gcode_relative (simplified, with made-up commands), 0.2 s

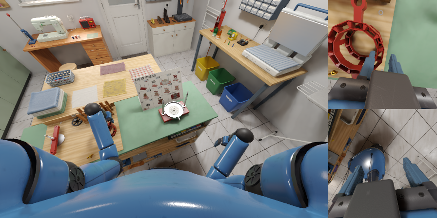R 300 -399 950, 0 0 -100, -34 -94 0, 94. L 460 400 991, 16 5 -99, 34 -94 0, 35. Base. Camera 101 1 1704, 56 1 -83, 1 -100 0

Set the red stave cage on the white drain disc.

T2 G91 G1 X-1.3 Y3.6 Z-1.9
